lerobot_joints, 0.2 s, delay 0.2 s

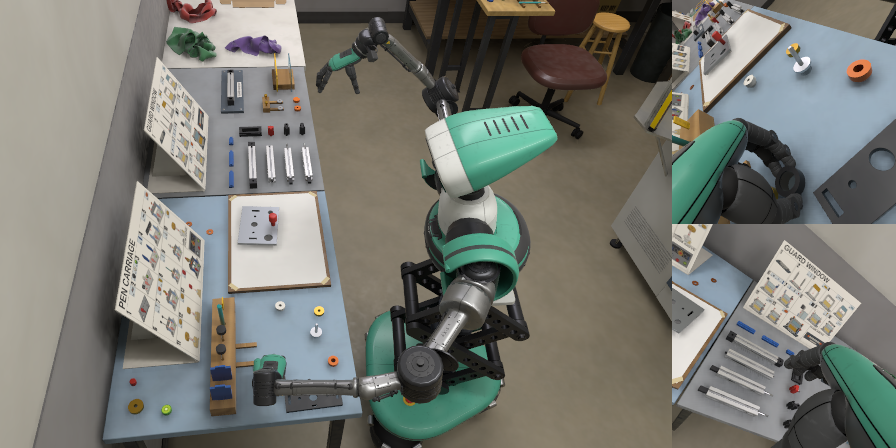R joints 112 93 -57 105 -86 97 -168, 404 -459 329, 0 1 -100, 100 0 0, 96, tips 15 -12 123, 21 106 124, 4 106 125, -13 107 122, -28 104 102. L joints 91 63 -89 65 127 -82 -94, 530 382 7, 0 0 -100, 0 100 0, 24, tips 15 -28 124, 24 -68 125, 6 -66 124, -10 -40 59, -21 -40 53. Torso joints 197. Base. Camera 455 1008 1286, -4 -68 -73, -100 -1 6
{"right_j1.pos": 112.4, "right_j2.pos": 93.4, "right_j3.pos": -57.2, "right_j4.pos": 104.7, "right_j5.pos": -86.3, "right_j6.pos": 97.3, "right_j7.pos": -167.8, "right_grip.pos": 100, "right_thumb_x.pos": 15.0, "right_thumb_y.pos": -12.0, "right_thumb_z.pos": 123.1, "right_index_x.pos": 21.1, "right_index_y.pos": 105.7, "right_index_z.pos": 124.2, "right_middle_x.pos": 4.0, "right_middle_y.pos": 106.3, "right_middle_z.pos": 125.3, "right_ring_x.pos": -12.5, "right_ring_y.pos": 106.7, "right_ring_z.pos": 121.6, "right_little_x.pos": -28.1, "right_little_y.pos": 104.4, "right_little_z.pos": 102.2, "left_j1.pos": 91.1, "left_j2.pos": 62.9, "left_j3.pos": -89.3, "left_j4.pos": 64.8, "left_j5.pos": 126.6, "left_j6.pos": -81.7, "left_j7.pos": -93.6, "left_grip.pos": 25, "left_thumb_x.pos": 15.1, "left_thumb_y.pos": -27.9, "left_thumb_z.pos": 123.9, "left_index_x.pos": 24.4, "left_index_y.pos": -67.5, "left_index_z.pos": 125.1, "left_middle_x.pos": 6.1, "left_middle_y.pos": -66.5, "left_middle_z.pos": 124.3, "left_ring_x.pos": -9.5, "left_ring_y.pos": -40.1, "left_ring_z.pos": 59.0, "left_little_x.pos": -21.1, "left_little_y.pos": -39.8, "left_little_z.pos": 53.4, "t1.pos": 196.9, "forward.pos": 0.0, "left.pos": 0.0, "turn_left.pos": 0.0}

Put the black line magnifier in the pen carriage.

{"right_j1.pos": 112.2, "right_j2.pos": 93.5, "right_j3.pos": -57.3, "right_j4.pos": 104.8, "right_j5.pos": -86.2, "right_j6.pos": 97.0, "right_j7.pos": -167.8, "right_grip.pos": 100, "right_thumb_x.pos": 14.9, "right_thumb_y.pos": -12.0, "right_thumb_z.pos": 123.1, "right_index_x.pos": 21.1, "right_index_y.pos": 105.6, "right_index_z.pos": 124.3, "right_middle_x.pos": 3.9, "right_middle_y.pos": 106.3, "right_middle_z.pos": 125.3, "right_ring_x.pos": -12.6, "right_ring_y.pos": 106.7, "right_ring_z.pos": 121.6, "right_little_x.pos": -28.2, "right_little_y.pos": 104.3, "right_little_z.pos": 102.2, "left_j1.pos": 94.4, "left_j2.pos": 63.8, "left_j3.pos": -91.5, "left_j4.pos": 69.2, "left_j5.pos": 127.1, "left_j6.pos": -79.1, "left_j7.pos": -87.9, "left_grip.pos": 10, "left_thumb_x.pos": 16.9, "left_thumb_y.pos": -43.2, "left_thumb_z.pos": 119.8, "left_index_x.pos": 22.8, "left_index_y.pos": -57.4, "left_index_z.pos": 122.5, "left_middle_x.pos": 6.0, "left_middle_y.pos": -60.4, "left_middle_z.pos": 122.3, "left_ring_x.pos": -10.5, "left_ring_y.pos": -41.9, "left_ring_z.pos": 56.3, "left_little_x.pos": -21.1, "left_little_y.pos": -40.7, "left_little_z.pos": 52.0, "t1.pos": 197.8, "forward.pos": 0.0, "left.pos": 0.0, "turn_left.pos": 0.0}
